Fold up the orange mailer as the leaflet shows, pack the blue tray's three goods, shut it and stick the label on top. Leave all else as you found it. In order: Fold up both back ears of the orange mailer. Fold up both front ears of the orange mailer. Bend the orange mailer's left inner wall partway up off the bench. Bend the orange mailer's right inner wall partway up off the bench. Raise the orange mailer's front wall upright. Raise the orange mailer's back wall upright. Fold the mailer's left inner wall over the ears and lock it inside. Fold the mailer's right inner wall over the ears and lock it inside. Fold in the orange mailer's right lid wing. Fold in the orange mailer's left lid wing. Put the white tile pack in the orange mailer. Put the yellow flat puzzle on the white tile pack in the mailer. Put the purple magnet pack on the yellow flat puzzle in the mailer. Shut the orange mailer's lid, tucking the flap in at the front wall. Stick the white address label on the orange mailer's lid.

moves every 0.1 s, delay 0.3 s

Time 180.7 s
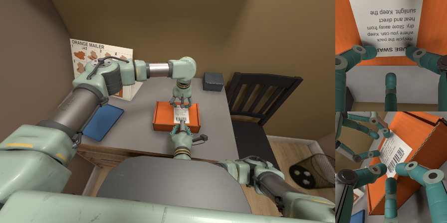C552 R520632330507530595498595470015t500484647i514508647m486508647e583628278 L520634367501599515411508456046t500532647i528484647m475485646e455565331 E505552

R532500518499500500500 Li501498501
R519505514 Lt500504502
R510508510498500500500 Li500498501
R504508505 Lt500503502
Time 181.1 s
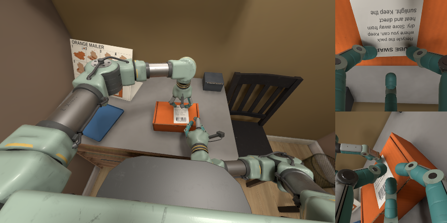C552 R536631335507529595498596471015t500484647i514508647m486508647e600619279 L519634367501599515410508456046t500533647i528485647m475485646e454565331 E505552

hold
Rm500501499 Lt500503502i499499501
hold
Rm501503500 Lt500503501
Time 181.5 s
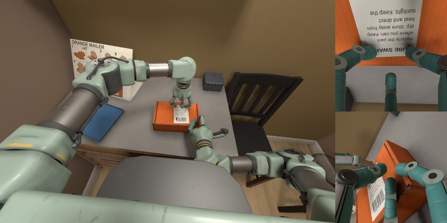C552 R540633338507531595497595469015t500484647i514508647m486506647e606614280 L520634367501599515410508456046t500531647i527484647m475485646e455565331 E505552

Lt500503501i498500500
Rm500504501 L498508495t500502500
L497508487
Rm501505501 L497508478i498501501
L496507472t500502502i500503501
L496507470
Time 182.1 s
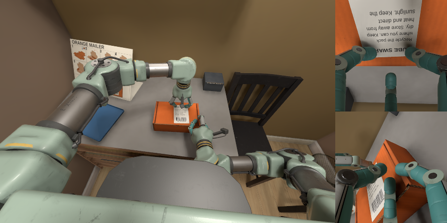C552 R540634338507531595497595469015t500484647i514508647m487506646e606614280 L519634366501599515410508456044t500530647i526483647m475485646e455565331 E505552

Rm500505501 L497507469t500505502i505502501
L497507469t500507502i506502501
Rm499505501 L498507468t500508502i507502501e493507499
L497506470t500509503i508501502
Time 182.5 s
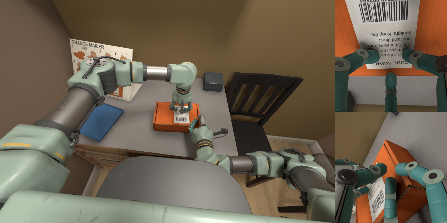C552 R540633338507531595497595469014t500484647i514508647m488506646e606614280 L519634359501599517410508456038t500526646i521484646m475485646e452564331 E505552

Rm499505501 L497506470t500509503i508501502
L497506474t500509503i508500502
Rm499505500 Lt500509502i508499502
L498506490i508499502
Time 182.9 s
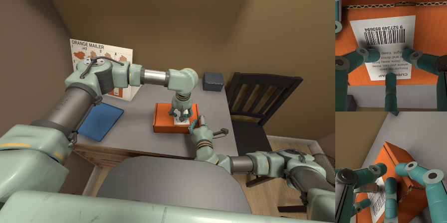C552 R540634338507531595497595469015t500484647i514508647m487507647e606614280 L518635350501599516410508456039t500527646i523486646m475485646e449564331 E505552

Lt500509502i508499502
Rm498506501 Li508498502
hold
R500500499t500496500i503502500m494508502 L498504497t500512502i512495502m495498500
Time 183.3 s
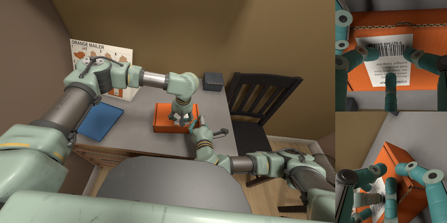C552 R540634338507531595497595469015t500484647i514508647m487507646e606614280 L518635345501599516410508456041t500529646i524487646m475485646e449564331 E505552

R504495500501500499500t500488499i511506500m485513501 L498496497t500522501i521490501m488493500
R509489500503499499500m483514501 L499486497t500524501i523488501
R513486499504498499500i508505500m484514500 L499478498i521488500
R515484498504498499500t500497500m489510500 L499473499t500499499i505495499m496498500
R517485498504498499500m496503500 L497475499t500491499i493501499
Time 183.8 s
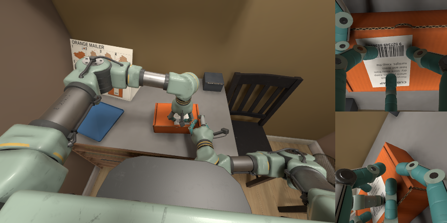C552 R541633338507531595497595469022t500480647i516509646m484509646e606613280 L518635345501599515410508456053t500537647i530485647m471483646e449563331 E505552

R518487498m504494500 L495479499t500490499i490504499
R519490498m506492500 L491482500500499500500t500494500i492503500
R519490498502500500500m506493500 L485483500i496502500
R520491498 L478484501
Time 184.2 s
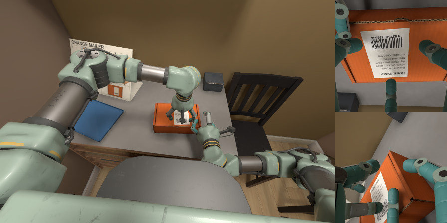C552 R546628338505526596499596474046t500472646i524514647m469522646e614608278 L517627344501599516410508456077t500547647i543476647m463479646e447556331 E505552

R521491498502500500500 L472485502500499500500
R521491498e520479494 L466486502
R522492497502500500500 L461486503
R523494497 L455488503
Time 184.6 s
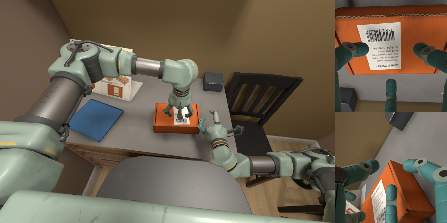C552 R552626338504525597499597475041t500472646i524514647m475515647e619604276 L514622344501599516411508455070t500543647i538478646m463479646e444553331 E505552

R524494497 L451489504500499500500e453497490
R525495496501500500500 L446491504e450501487
R525495496 L442492505e446502483
R526496496502500499500 L437494505e444504479
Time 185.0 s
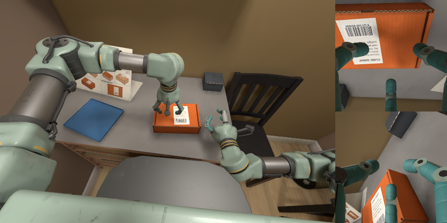C552 R560623337504523597499597477040t500472646i524514647m476514647e626597273 L502618346501599516411508455070t500543647i538478646m463479646e432549329 E505552

R525497496 L437496505500499500500
R518498497 L454497503
hold
R503499499 L493499500
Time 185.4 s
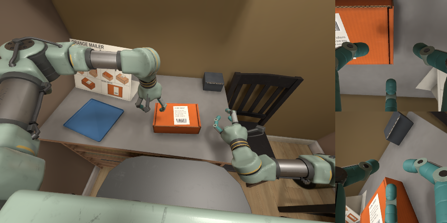C552 R570622336504521598499598479040t500472646i524514647m476514647e634589266 L480615348501599516412508454070t500543647i538478646m463479646e409549322 E505552

L499499500500500501500
hold
hold
hold
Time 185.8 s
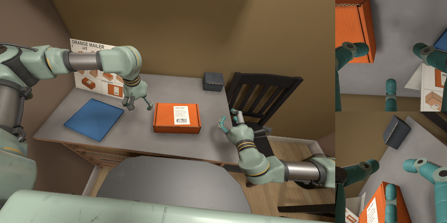C552 R574622336504521598499598479040t500472646i524514647m476514647e636587264 L472615349501599516412509454070t500543647i538478646m463479646e404550319 E505552

hold
hold
hold
hold
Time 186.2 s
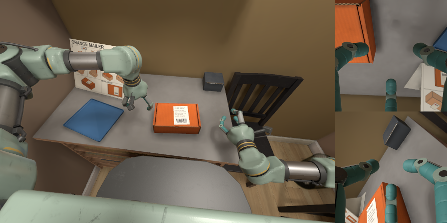C552 R574622336505521598499598479040t500472646i524514647m476514647e636587264 L472615348500599516412508454070t500543647i538478646m463479646e404550319 E505552

hold
hold
hold
hold
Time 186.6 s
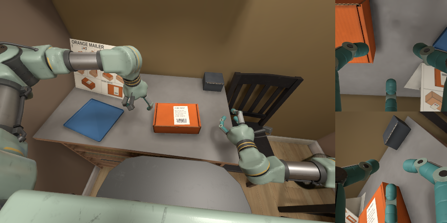C552 R574622336505521598499598479040t500472646i524514647m476514647e636587264 L472615349500599516412508454070t500543647i538478646m463479646e404550319 E505552

hold
hold
hold
hold
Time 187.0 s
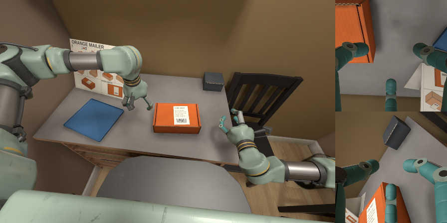C552 R574622336505521598499598479040t500472646i524514647m476514647e636587264 L472615349500599516412508454070t500543647i538478646m463479646e404550319 E505552

done
